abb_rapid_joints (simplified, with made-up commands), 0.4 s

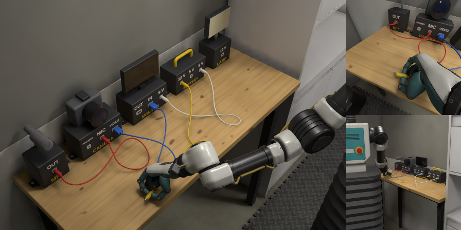R joints 31 4 52 -26 -44 84, 647 -319 11, 43 22 -88, 45 -89 0, 0, tips 17 35 106, 20 56 108, 7 44 64, -9 41 57, -21 41 52. Torso joints 450. Base. Camera 881 344 1018, -30 -65 -69, -91 41 1
MoveAbsJ [30.7,3.8,52.2,-25.6,-44.4,84.2], v10, fine, tool0;
g_MoveTo 0.2;
Set_thumb [17.5,34.7,106.0];
Set_index [20.2,56.3,107.9];
Set_middle [6.6,43.6,63.9];
Set_ring [-9.4,40.7,57.0];
Set_little [-21.4,40.5,51.6];
Set_torso [449.9];
Set_base [0.0,0.0,0.0];

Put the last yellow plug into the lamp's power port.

MoveAbsJ [19.5,2.8,77.1,-25.3,-59.3,82.7], v300, fine, tool0;
g_MoveTo 0.0;
Set_thumb [19.6,45.7,99.7];
Set_index [21.1,45.2,101.7];
Set_middle [6.6,44.3,63.3];
Set_ring [-10.6,42.9,55.8];
Set_little [-21.3,41.3,51.1];
